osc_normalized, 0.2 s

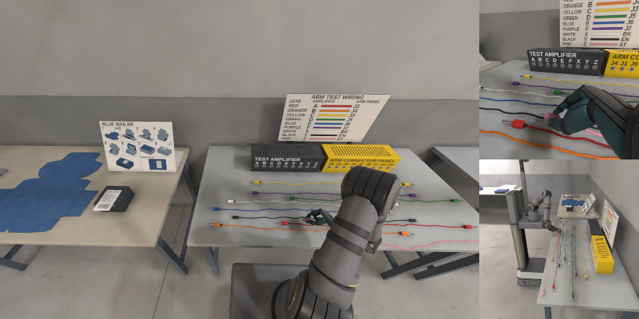R 367 -131 63, 11 69 -72, 99 -17 -1, 1, tips 13 30 104, 14 50 105, 6 38 53. Base. Camera 21 160 761, 71 2 -70, 3 -100 0

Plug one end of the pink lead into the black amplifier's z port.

[0.172, -0.089, 0.014, -0.015, 0.003, -0.234, 1.00, 0.000, 0.000, 0.000, 0.000, 0.000, 0.000, 0.000, 0.000, 0.000, 0.000, 0.000, 0.000]
